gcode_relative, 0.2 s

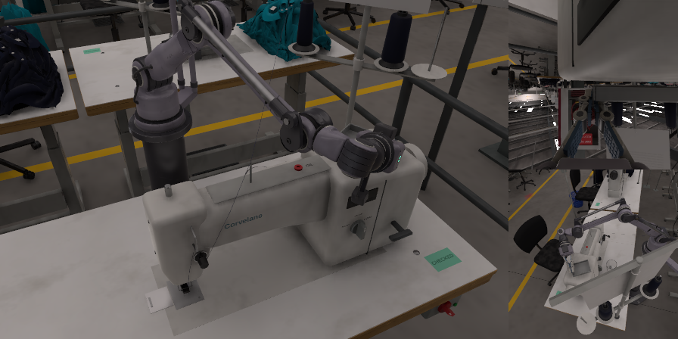R 596 -88 261, 22 88 -43, -97 26 3, 2. Camera 573 -825 741, -27 74 -62, 94 35 1

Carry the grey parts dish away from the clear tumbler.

G91 G1 X0.1 Y0.3 Z-5.4 A0.0 B0.0 C0.0 S16.7
